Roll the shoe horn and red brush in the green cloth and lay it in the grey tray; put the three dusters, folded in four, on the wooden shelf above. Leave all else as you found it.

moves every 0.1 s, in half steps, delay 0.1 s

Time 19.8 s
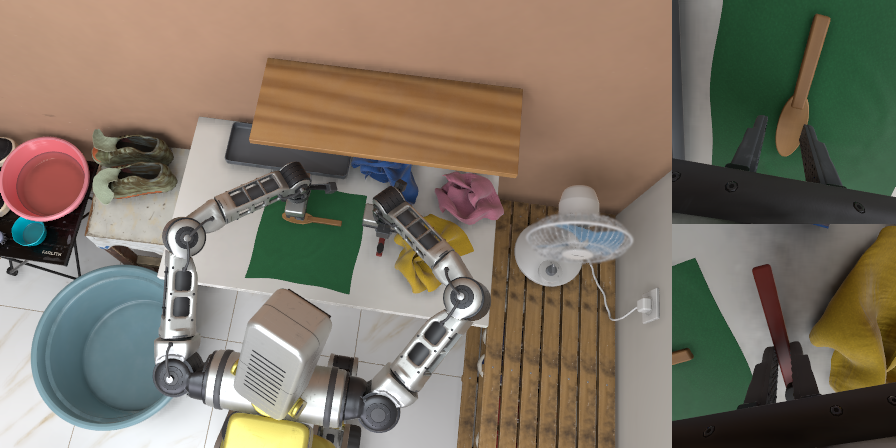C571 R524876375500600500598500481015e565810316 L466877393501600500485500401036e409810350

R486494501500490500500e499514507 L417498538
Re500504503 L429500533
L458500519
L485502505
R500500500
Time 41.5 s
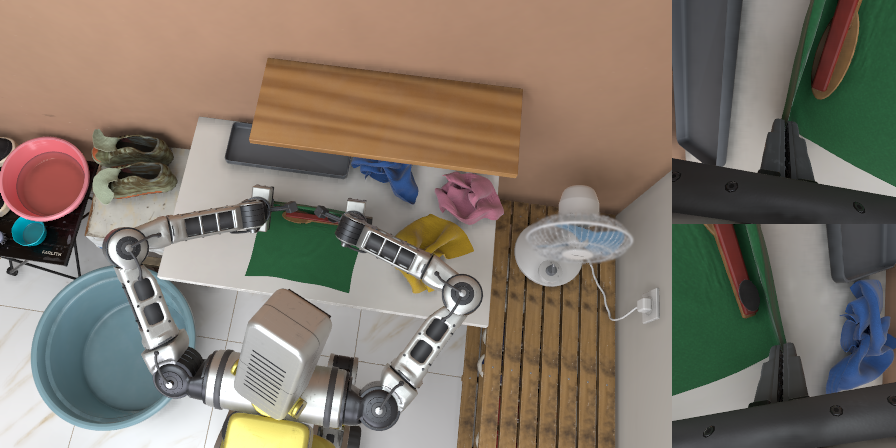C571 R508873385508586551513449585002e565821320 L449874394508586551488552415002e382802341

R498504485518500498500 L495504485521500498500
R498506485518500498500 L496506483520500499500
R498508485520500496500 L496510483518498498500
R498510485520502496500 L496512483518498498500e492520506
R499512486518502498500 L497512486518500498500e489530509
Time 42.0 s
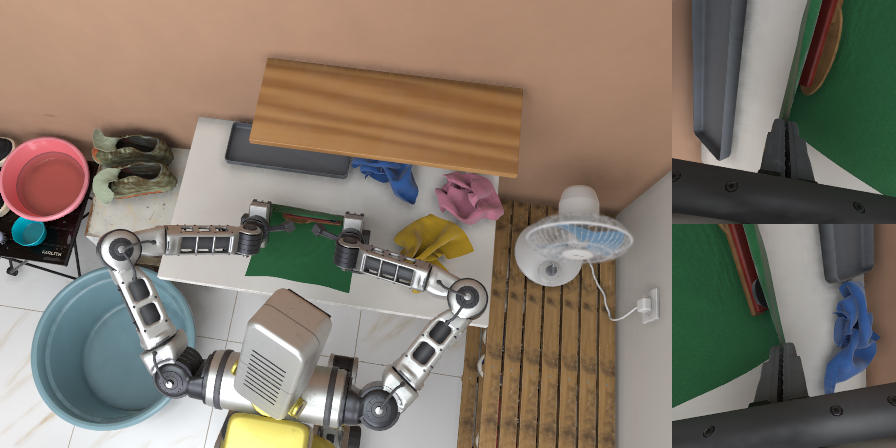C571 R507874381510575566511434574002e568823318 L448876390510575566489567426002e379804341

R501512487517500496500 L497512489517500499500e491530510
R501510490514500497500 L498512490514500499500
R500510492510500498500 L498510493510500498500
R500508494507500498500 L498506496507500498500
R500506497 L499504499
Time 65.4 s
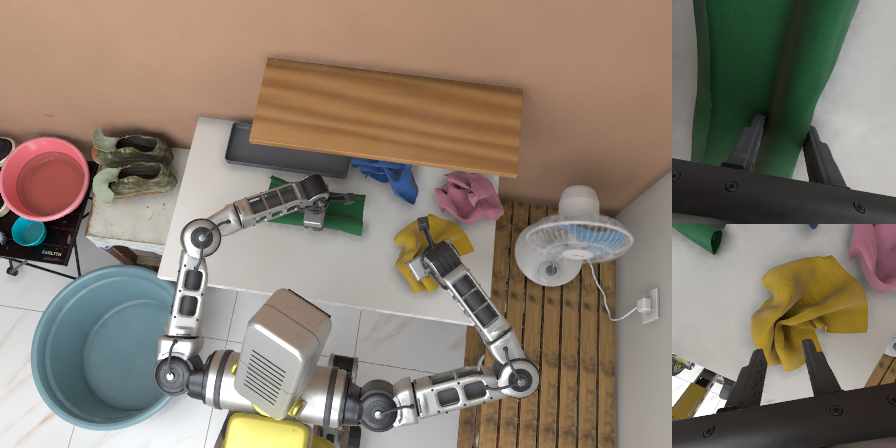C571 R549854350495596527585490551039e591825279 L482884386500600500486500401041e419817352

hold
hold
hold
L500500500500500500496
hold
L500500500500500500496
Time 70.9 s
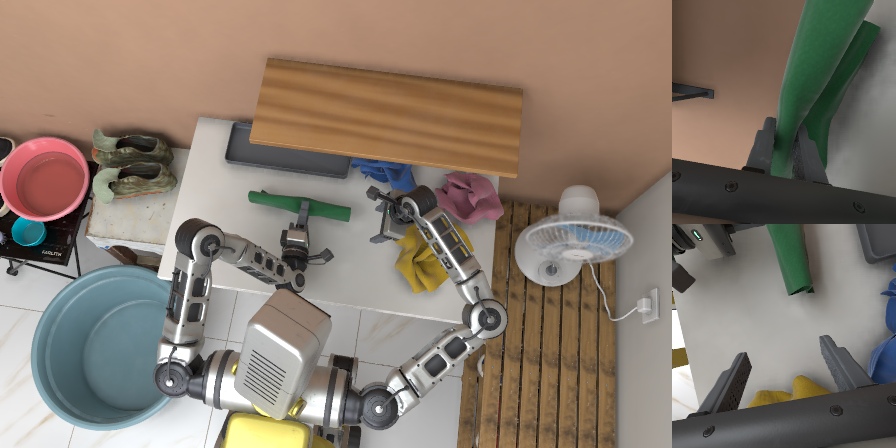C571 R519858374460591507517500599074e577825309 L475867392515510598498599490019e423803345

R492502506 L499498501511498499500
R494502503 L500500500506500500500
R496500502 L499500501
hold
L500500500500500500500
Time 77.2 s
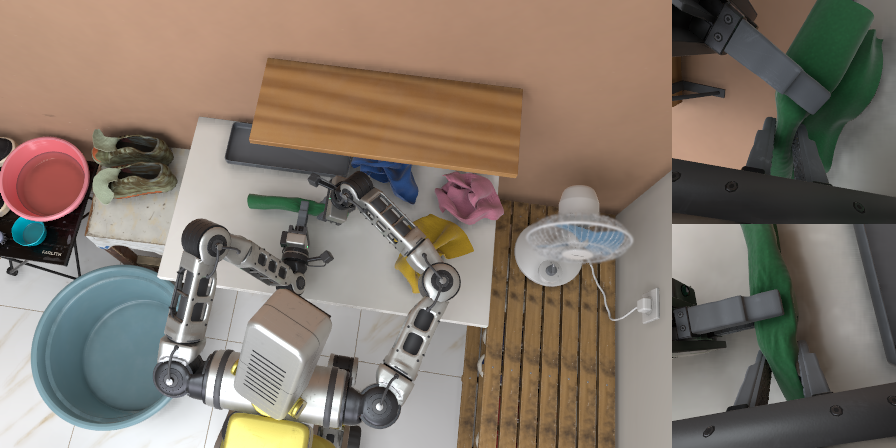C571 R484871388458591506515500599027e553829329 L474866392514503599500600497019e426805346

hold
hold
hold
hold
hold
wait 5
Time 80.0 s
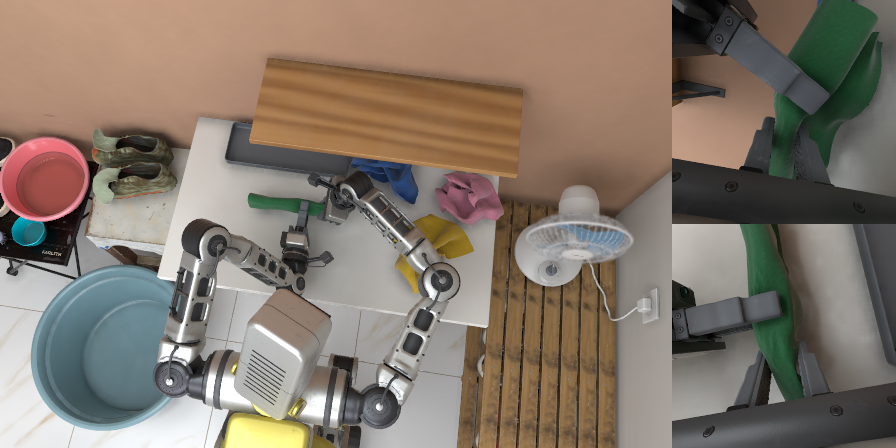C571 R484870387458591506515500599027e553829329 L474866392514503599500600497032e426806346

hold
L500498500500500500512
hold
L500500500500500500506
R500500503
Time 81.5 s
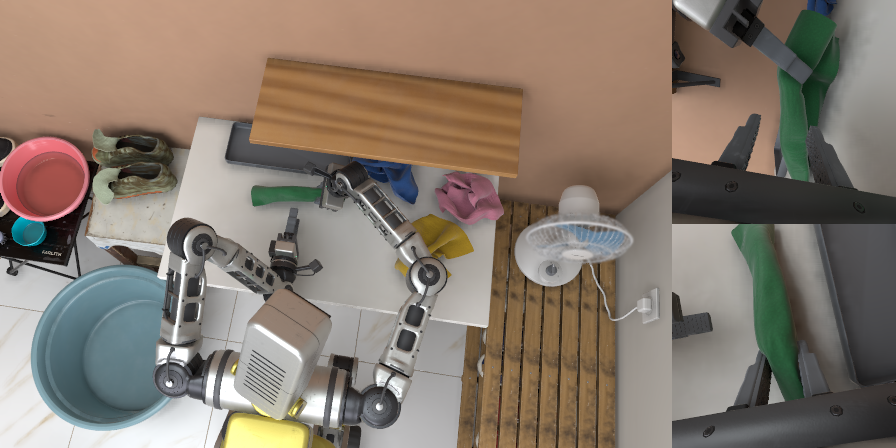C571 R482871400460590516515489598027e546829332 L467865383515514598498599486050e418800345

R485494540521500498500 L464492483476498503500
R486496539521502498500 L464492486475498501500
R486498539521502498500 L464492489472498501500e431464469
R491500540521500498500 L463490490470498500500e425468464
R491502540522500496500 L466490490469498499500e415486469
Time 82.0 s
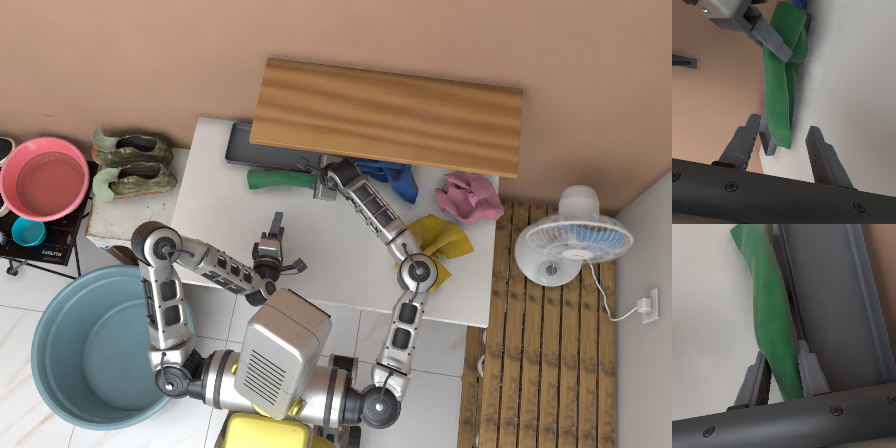C571 R479870411462587532514471595027e541829334 L457863379513536592496593464050e402791339

R489502542524502497500 L466490490469498499500e410504475
R488502540524502497500 L467490492469496499500e413514477
R491502540522500496500 L469490493470496500500e425516478
R493504540522500496500 L469492493472496499500
R496506540524500497500 L470492492473494497500
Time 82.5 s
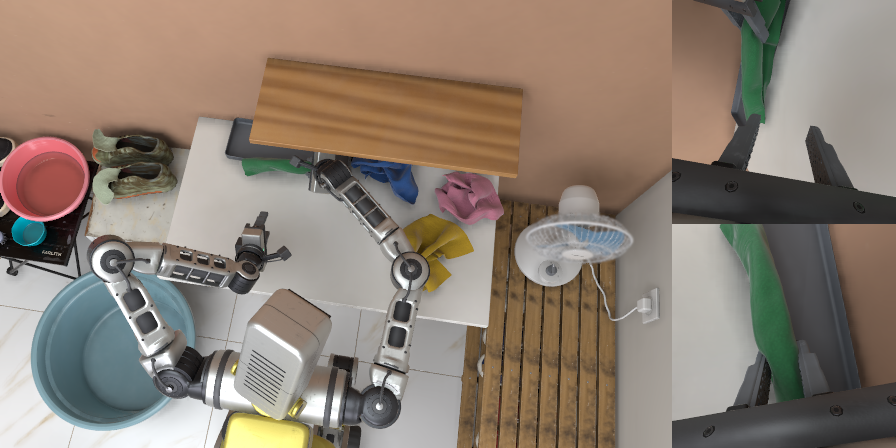C571 R476870421465579550513451587027e537830335 L448860376511560579499579439050e379791332

R499508540524500497500 L471492490474494496500
R501512541524500497500 L471490490476492494500
R500514538525500496500 L471492490474492493497
R500516533524500497500 L473492491476490491500e462522485
R503516527521502498500 L474492493476488491497e461530492
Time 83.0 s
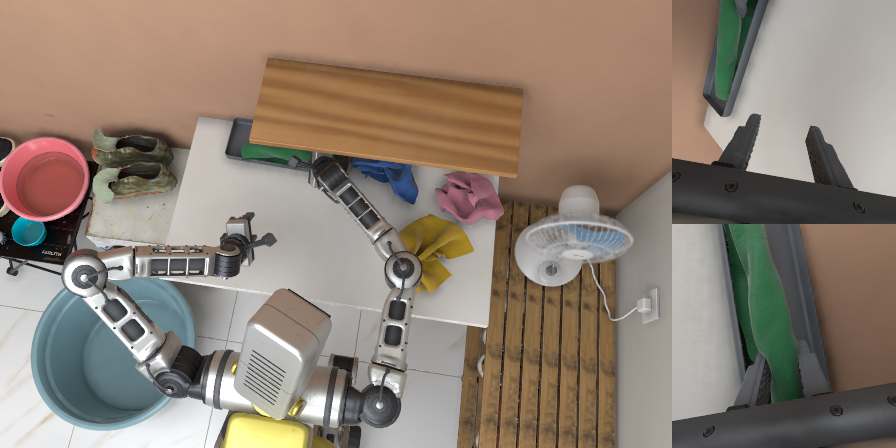C571 R475873433467566567510431572027e534835336 L440858373511579561507560421047e365794324

R504514522518502498500 L474492493474488490500
R504512517514500499500e499504501 L476494491474488490500
R502512510510500498500 L477494493477486490500
R500508506507500498500 L480494495481486491497
R499506501504500501500 L484494497484490494500
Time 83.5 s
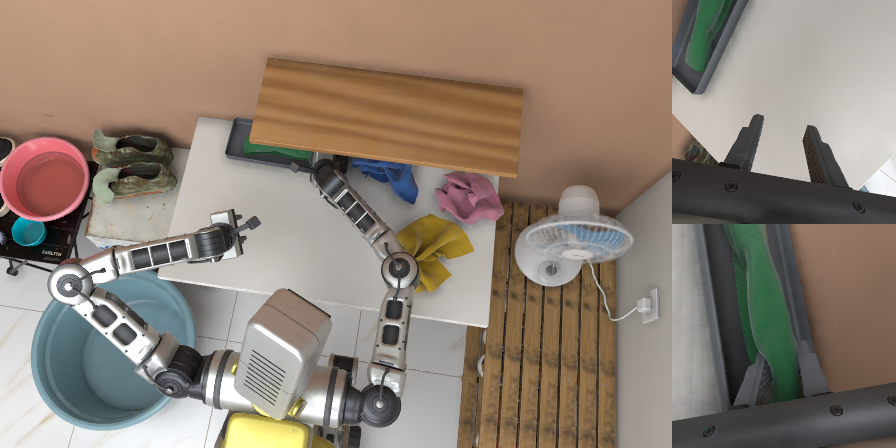C571 R476877438469558576509423563027e533836337 L434856371513589545521542412044e359799322

R501504501 L488496495487492494500
L493498496491494495500
L496498499496496499500
L497500500
R500500500501500499496
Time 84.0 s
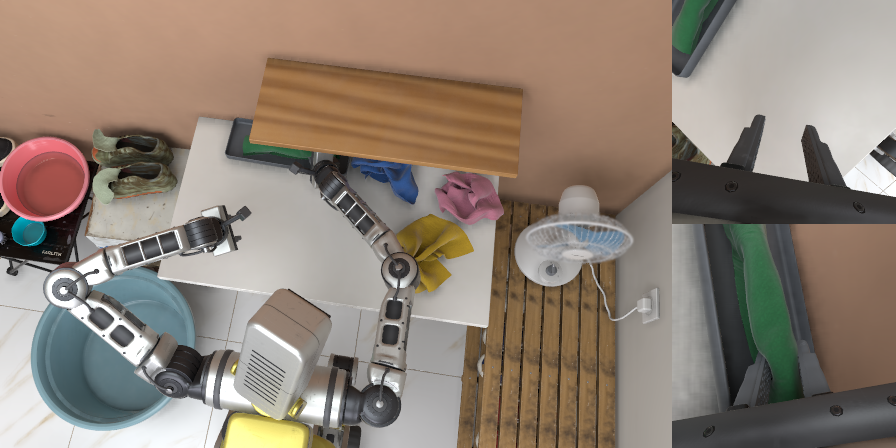C571 R476878438468556577509422561024e533837336 L431855370514592536529531409041e357801321

hold
R500500500500500500496
R500500500
R500500500500500500496
hold
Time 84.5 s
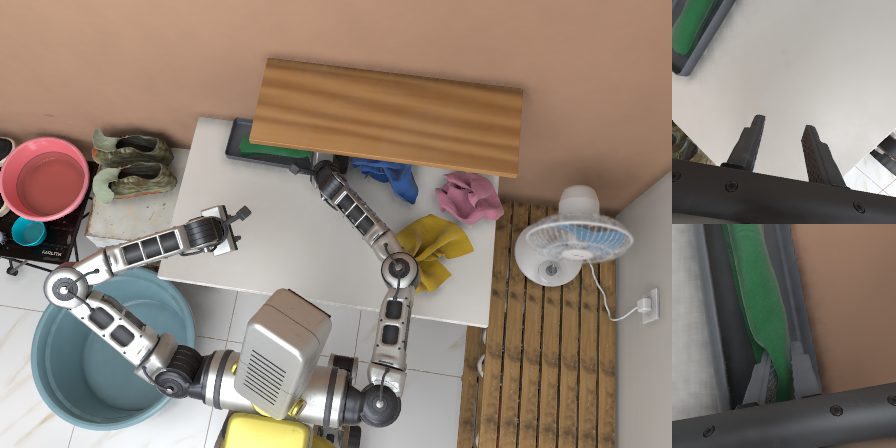C571 R476878438469556577509421561016e533837336 L431855370514592536529531410041e357801321

R500500500500500500497
R500500500500500500507
hold
hold
hold
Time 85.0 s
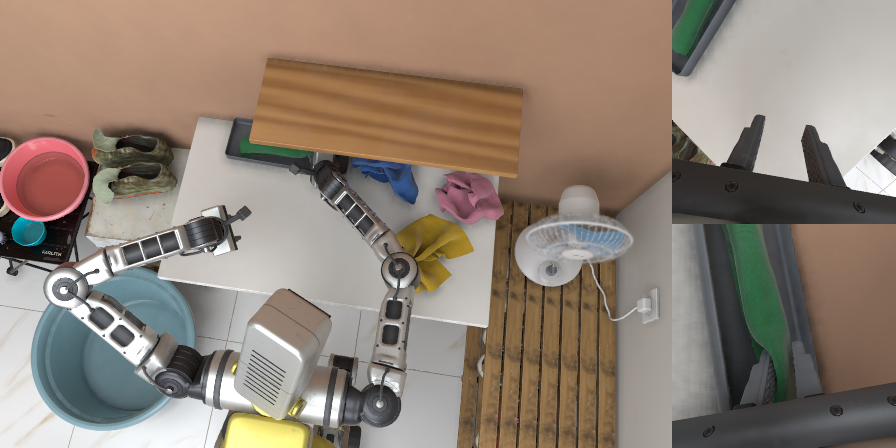C571 R476878438469556577509421561019e533837336 L431855370514592536529531410041e357801321

R500498500500500500505
hold
R500498500500500500506
R500498500
R500498500500500500503
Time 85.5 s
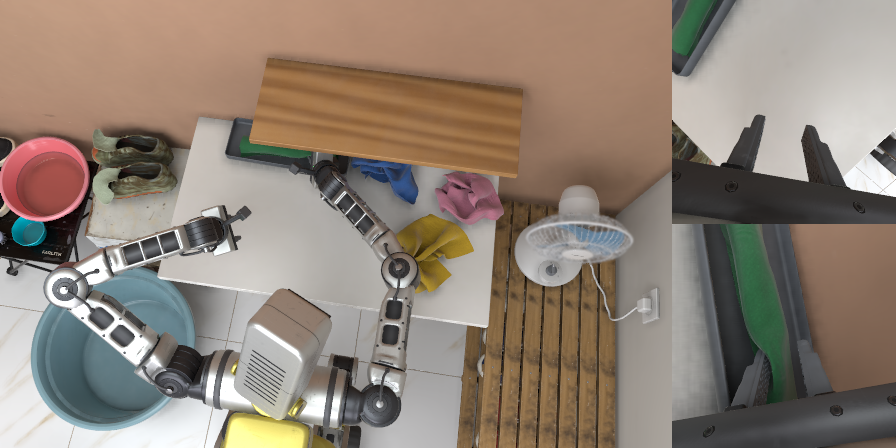C571 R476877438469556577509421561030e533837336 L431855370514592536529531410041e357801321

hold
hold
R501498499
hold
R503498497
R503498494
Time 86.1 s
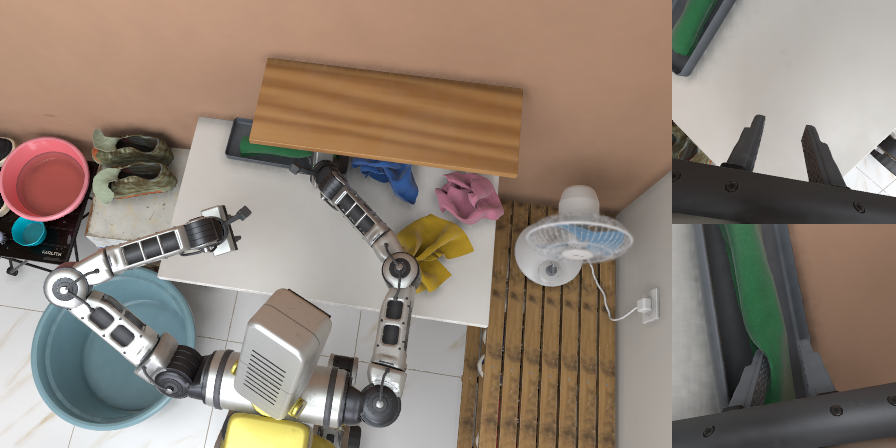C571 R476877438469556577509421561033e533836336 L431855370514592536529531410041e357801321

R504494490
R504490487
R506488484
R509486481
R508484480
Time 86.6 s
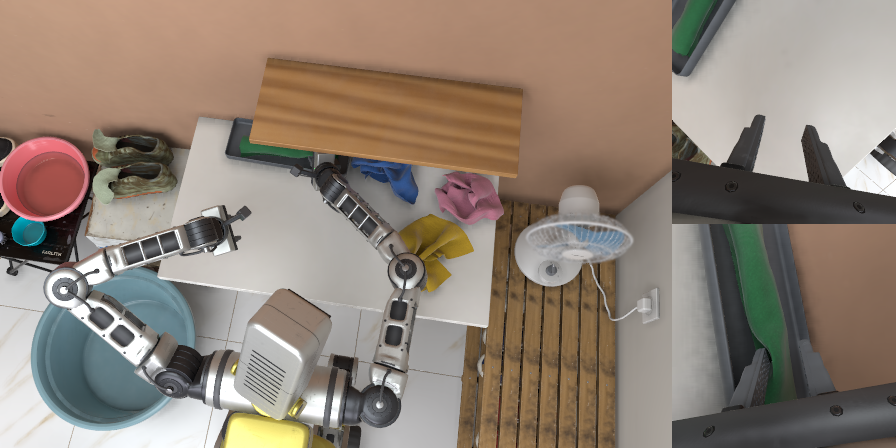C571 R478875434469556577509421561033e539834335 L431855370514592536529531410041e357801321

R509480478
R510476474
R511472473
R513470468
R514472464
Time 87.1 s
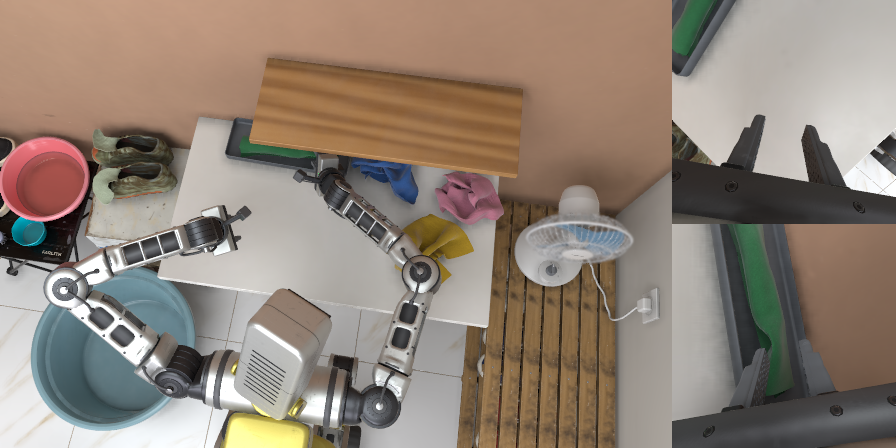C571 R480869428469556577509421561033e545830333 L431855370514592536529531410041e357801321

R518480460499502501500
R521486457494502503500
R524490449492504503500
R528494442487508505500
R532494438483512506500e538480473
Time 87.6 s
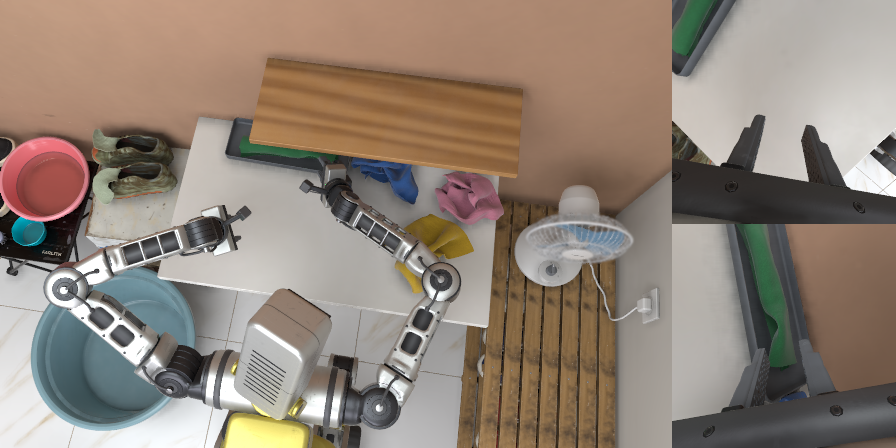C571 R485864417469558576511423563033e556827327 L431855370514592536529531410041e357801321

R534494436479514508500e538478470
R535496437479516508500e535482470
R535498440481516509500
R536496446481518509500
R536496452481518509500
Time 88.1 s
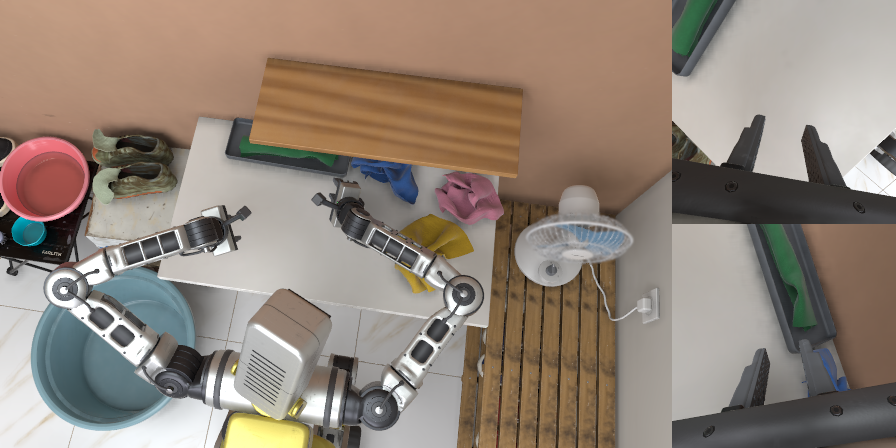C571 R494863400474568569526436572033e566822319 L431855370514592536529531410041e357801321

R534494460482518508500
R532494464485518508500
R530494467486520506500
R531494469486520506500
R531492472486520509500
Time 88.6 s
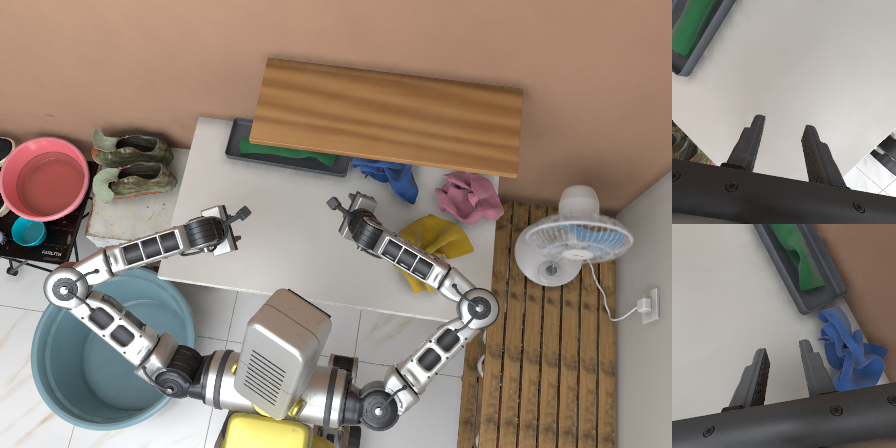C571 R504861388481576562545451575033e573820312 L431855370514592536529531410041e357801321

R531492472486522509500
R530494473488524508500
R530494476488526508500
R530492479489526509500
R529492480490526508500e510488483
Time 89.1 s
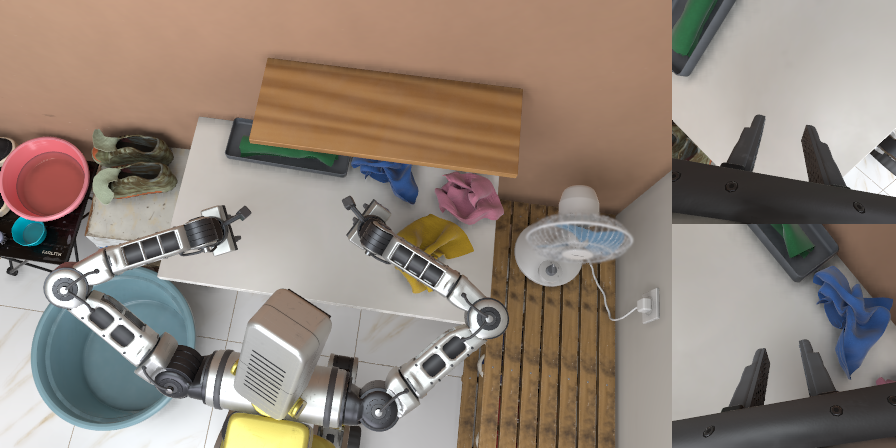C571 R512859381487582556564464568033e577819307 L431855370514592536529531410041e357801321

R526494483490524508500
R525494487492522506500
R521496492495520506500
R515496495496516504500
R510496498497510503500
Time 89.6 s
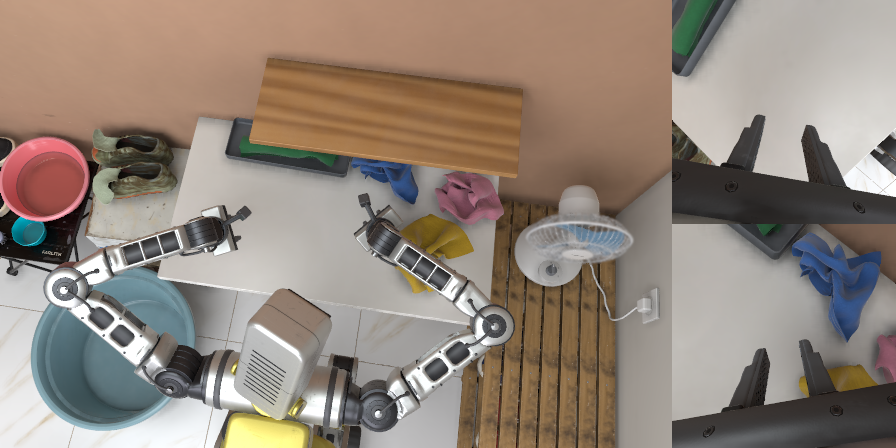C571 R519857378493585552578472556033e579818304 L431855370514592536529531410041e357801321

R506498500499506501500
hold
hold
R507500498 L506500500
R514500497497500500500 L513500498499500499500
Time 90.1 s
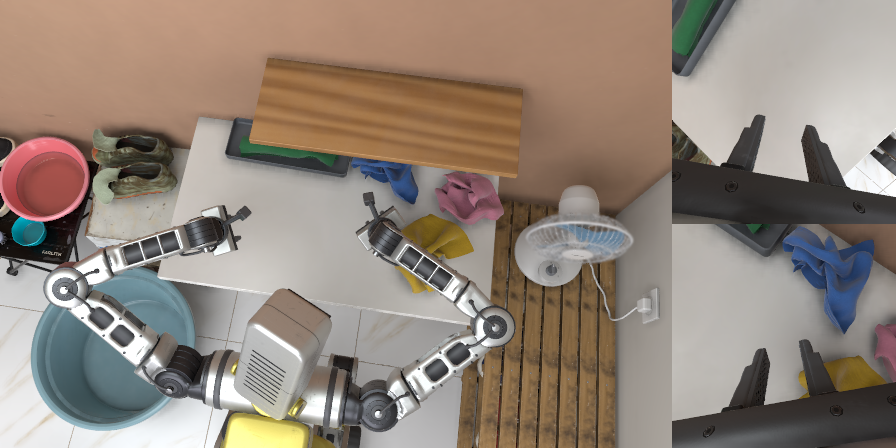C571 R520857377494586552581474552033e579817304 L431855370514592536529531410041e357801321

R525500493494500503500 L524500497498498496500
R536500490494498503500 L534500498497498494497
R550502483492498503500 L551500498494498492500
R560502482490500505500 L562500497492496490500
R570504480489500506500 L569502498492496490500
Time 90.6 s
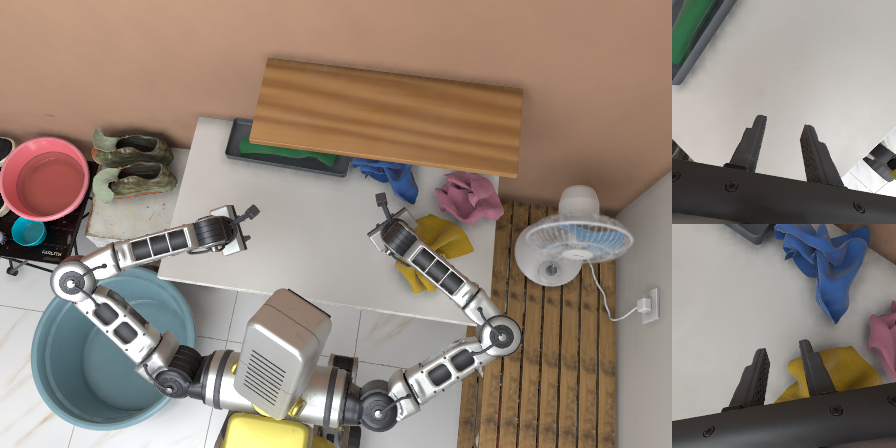C571 R528857375492588548581478554033e583819298 L438855370517592534531528409038e362798324

R575506479489500506500 L575502498494496489497e552480529
R577506481490500505500 L576502499494496489500e557480527
R576506482490502505500 L576502499492496490500
R573508485490502505500 L576504499494496492500
R572510487492502503500 L576504499494494492500
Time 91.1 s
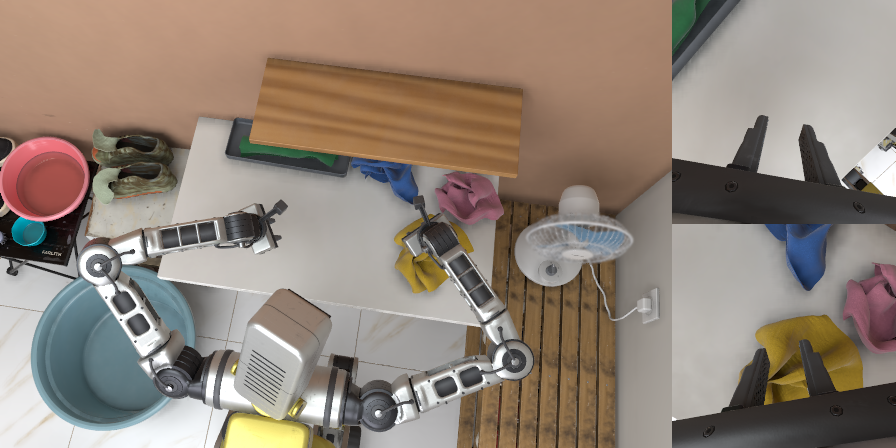C571 R548858370487591539583488555033e589824287 L458855369524593529537518409035e377794333

R572514487492502503500 L575502501494494492500
R570522488493504505500 L575502501494496492497
R569530490493504505500 L575504501495496493500
R569536490494504503500 L575506501497494494500
R563540490494506503500e503506481 L575506503496494496500e570498512
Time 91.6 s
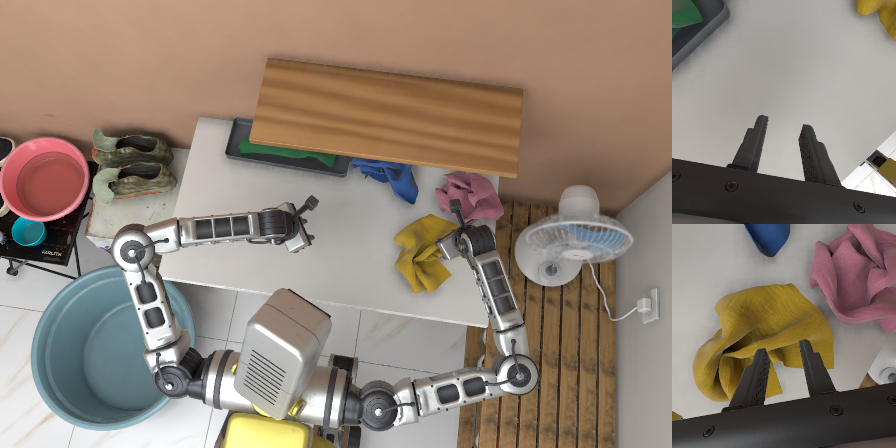C571 R567863366484593533584495554033e591828280 L479856370529592525543511410035e393793340

R556540492494506503500 L575506503496496496500
R546534494497504503500 L577506505496494496500
R535530494499504501500 L578510506496494496500
R522520496 L580512508496494496500
R514512499499502499500 L578514509496494496500
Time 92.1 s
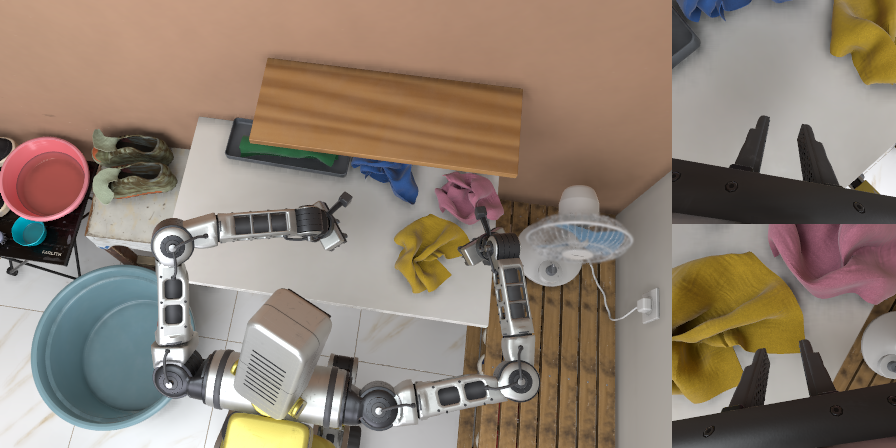C571 R581873364483594530587500550033e592831276 L501859371531593522548505412032e417797343

L577516508497494497500
L575518509497494497500
R500500500 L571520508497494497500
L568522508
L561524504499498499500
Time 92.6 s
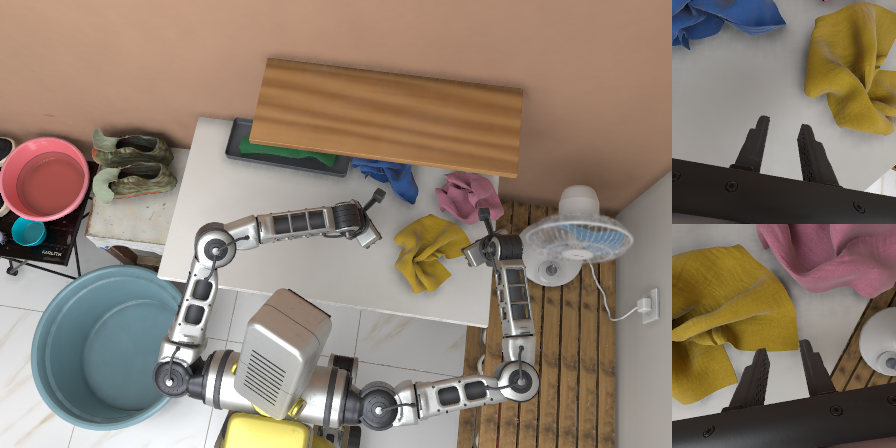C571 R582874364484594530587499549033e592831276 L520863373531593520553501415032e433803343

L552526502
L541526502
L530526503
L518522501
L511514499
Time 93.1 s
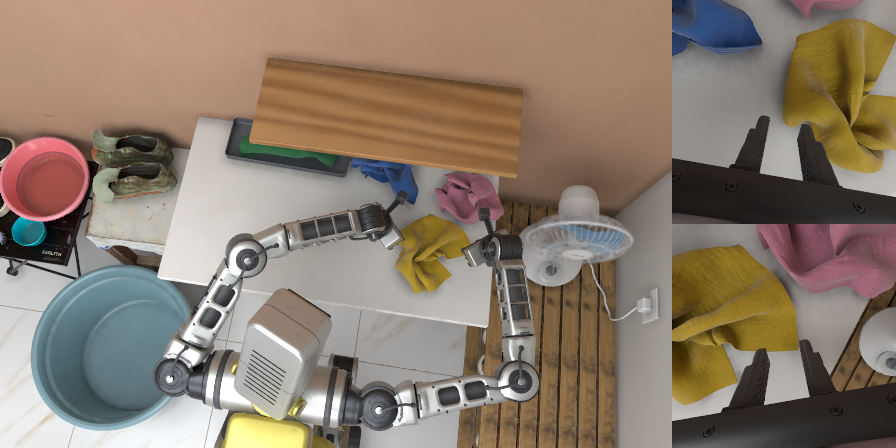C571 R582874364484594530587499549033e592831276 L533870374532593520553500416032e447812340

L504506501
hold
hold
hold
R500500500499504501500 L496498499
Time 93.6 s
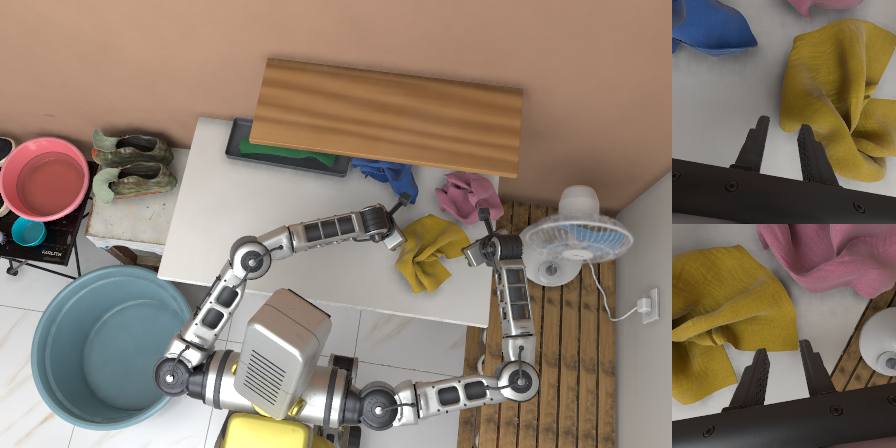C571 R582874364484594530587499549033e592831276 L534872374532593520553500415032e449814340

R500500500496508502497 L491496498
R499500501493514502500 L484494499501502499500
R500500503490520502500 L477492498501504499503
R500500503487526502500 L467488497503504497500
R500502503487528502500 L459486495503506497503
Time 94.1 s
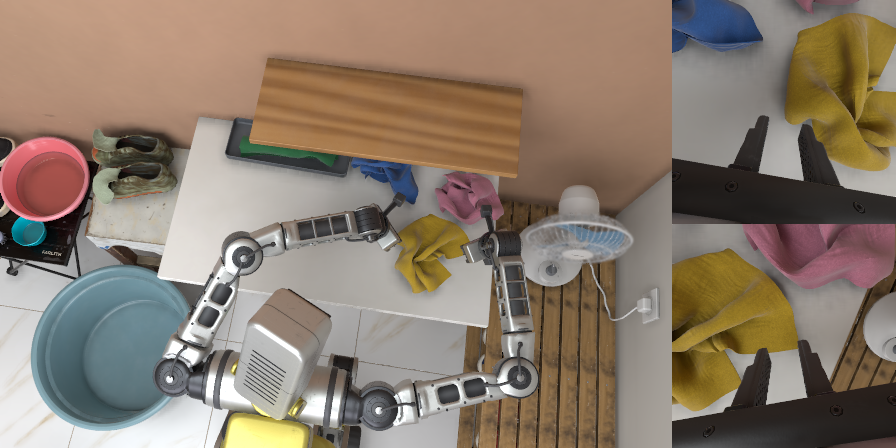C571 R582875365486595526592504538030e592830278 L530870373533592520552500415035e444811341

R500502503486530501500 L453484495501508496500e443468513
R499504504486530501497 L450482495501508496500
R499504504486530501500 L449484494501508496500
R500504503487532499500 L449484494503508494503
R500506503487532499500 L449484494503510494500
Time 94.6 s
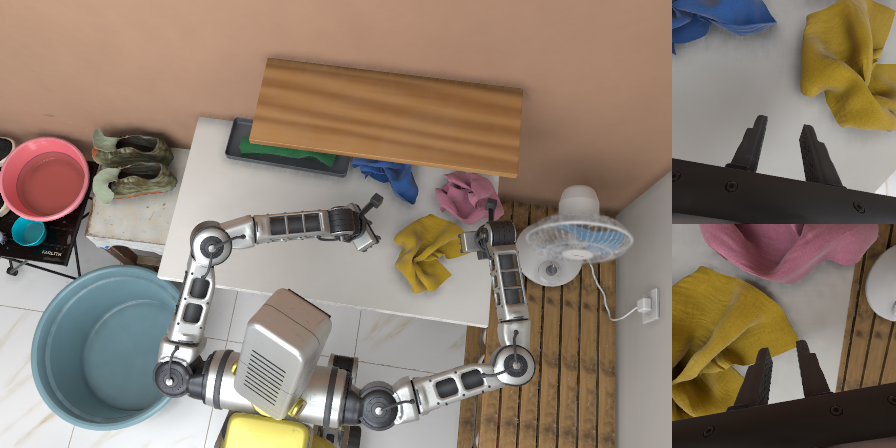C571 R582875365491598517599508510027e590829284 L517866372538590520546500411039e429804344

R499506504487530499500 L447486493503510494500
R499508504489530498500 L449486494503510494500
R499508501489532498500 L449488494503510494500
R499508501489532498500e491490519 L449488494502510491500
R499510504490530496500 L447490493502510491503
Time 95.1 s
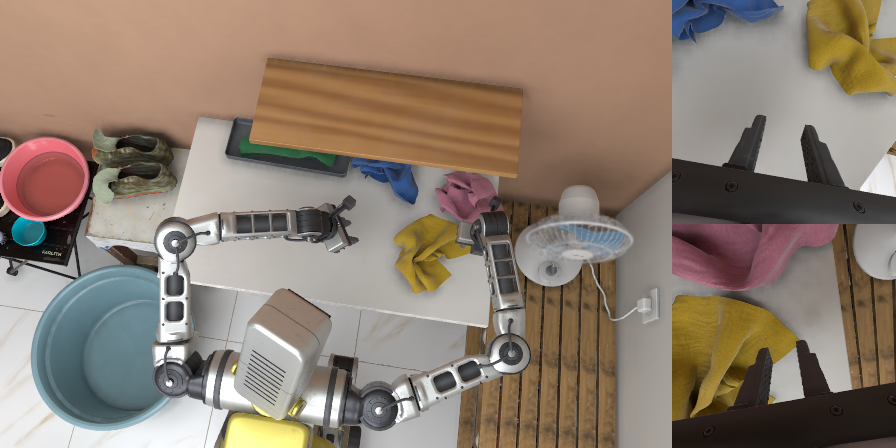C571 R582877366496600507598506480027e588828290 L503862370546587519538500407039e411800346

R500518506491532495500 L447490493503510494500
R500530503488532495500 L449490494503510494500
R499528501491520498500 L449490494502512491500
R499520501 L446492494501512490500
R500512500 L447490493501512490500e431518486
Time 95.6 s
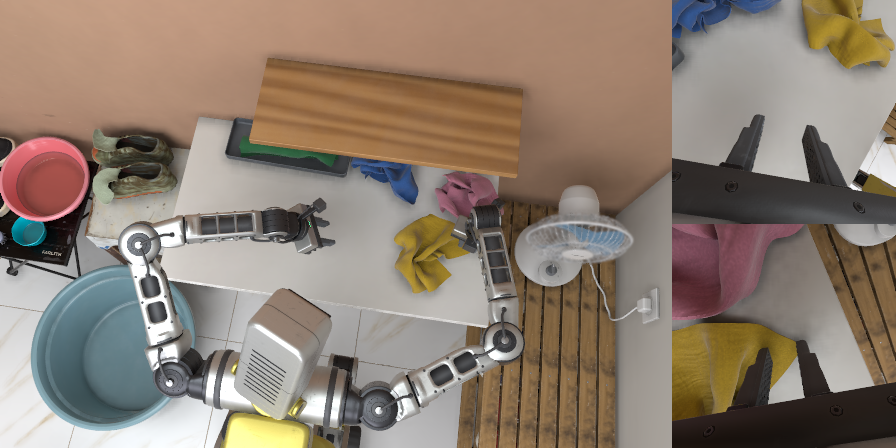C571 R582883367500600500590500457027e586828295 L487859368555582515527500404042e387804344

R501508499 L449492494501512490500
R500504500 L449492494499512489500
R500504500 L447494493499514489503
L447492493501514487500
R500504500500500500496 L447494493501514487500
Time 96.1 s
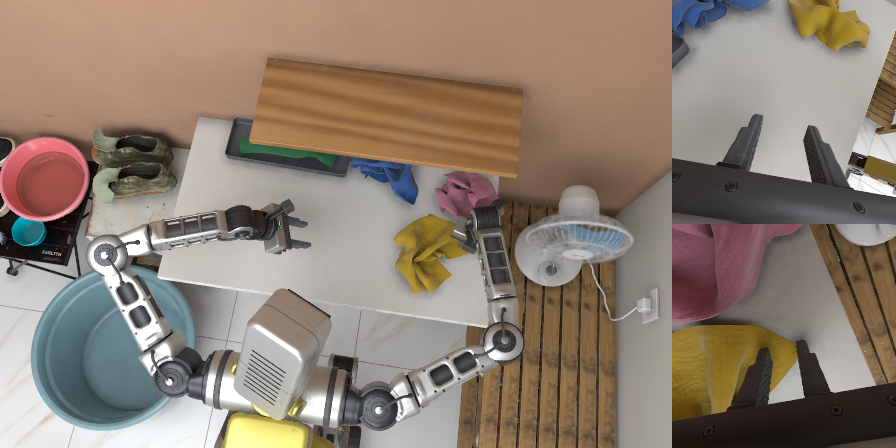C571 R582884367500600500590500457027e586828295 L475857366564576510516499401045e373810340

L449492494501514487500
L449494494501514487500
L447496493502512486500
L449496491501514484500
L452494494501514484500
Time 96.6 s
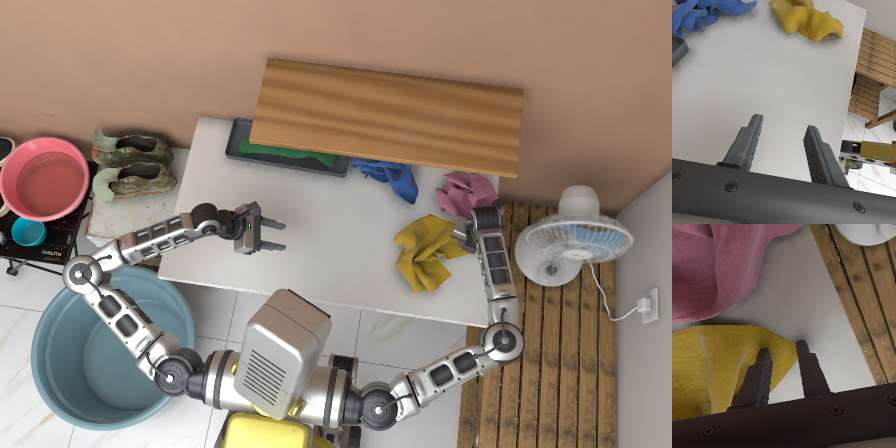C571 R582884367500600500590500457023e586828295 L459855364575566501503499400045e354823329

R500504500500500500496 L456496495501512487500
L464498495502508489500
R501504499500500500496 L471498496501508490500
L481500497500506494500
R500504500500500500496 L490500499500504497500
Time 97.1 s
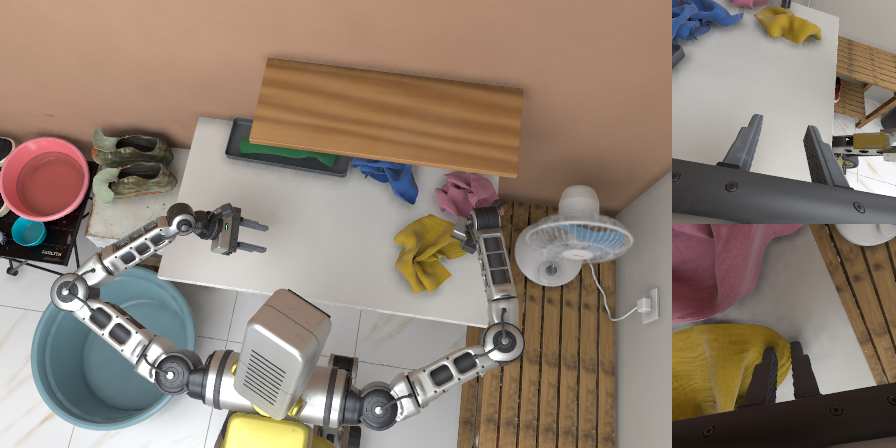C571 R582884367500600500590500457016e586828295 L450854363581558496495500400045e348829323

hold
R500504500499500499497 L499500501
hold
R501504499500498500497
hold
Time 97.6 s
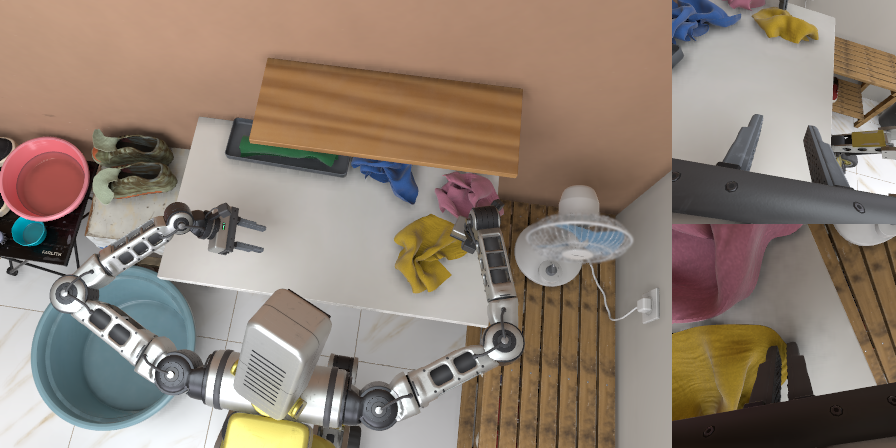C571 R582884367500600500590500456001e586828295 L449854363582557495493500400045e347829322

R500504500500500500506
hold
R500504500499500501497
hold
hold
